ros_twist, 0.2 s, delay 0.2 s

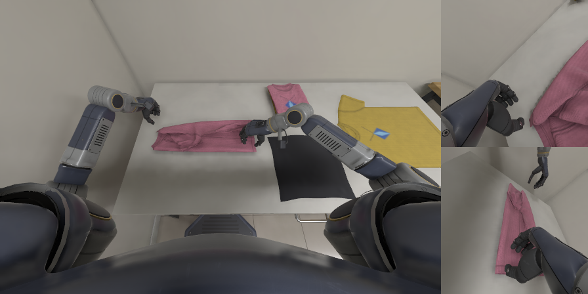R 439 -133 852, 0 0 -100, 35 94 0, 35, tips 15 22 124, 21 72 125, 4 72 125, -13 73 121, -28 75 109. L 550 299 893, 0 0 -100, -99 17 0, 36, tips 15 -21 124, 21 -72 125, 4 -72 125, -12 -73 122, -28 -75 110. Base. Head 0 60. Camera 100 0 1407, 50 0 -87, 0 -100 0

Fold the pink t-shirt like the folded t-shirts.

right_twist: {linear: {x: 0.001, y: 0.002, z: 0.000}, angular: {x: 0.00, y: 0.00, z: 0.00}}
right_gripper: {position: 0.035}
right_thumb: {thumb_x: 0.000, thumb_y: 0.000, thumb_z: 0.000}
right_index: {index_x: 0.000, index_y: 0.000, index_z: 0.000}
right_middle: {middle_x: 0.000, middle_y: 0.000, middle_z: 0.000}
right_ring: {ring_x: 0.000, ring_y: 0.000, ring_z: 0.000}
right_little: {little_x: 0.000, little_y: 0.000, little_z: 0.000}
left_twist: {linear: {x: -0.074, y: -0.092, z: -0.019}, angular: {x: 0.00, y: 0.00, z: 0.31}}
left_gripper: {position: 0.036}
left_thumb: {thumb_x: 0.000, thumb_y: 0.000, thumb_z: 0.000}
left_index: {index_x: 0.000, index_y: 0.000, index_z: 0.000}
left_middle: {middle_x: 0.000, middle_y: 0.000, middle_z: 0.000}
left_ring: {ring_x: 0.000, ring_y: 0.000, ring_z: 0.000}
left_little: {little_x: 0.000, little_y: 0.000, little_z: 0.000}
cmd_vel: {linear: {x: 0.000, y: 0.000}, angular: {z: 0.00}}
head: {pan: 0.00, tilt: 0.00}
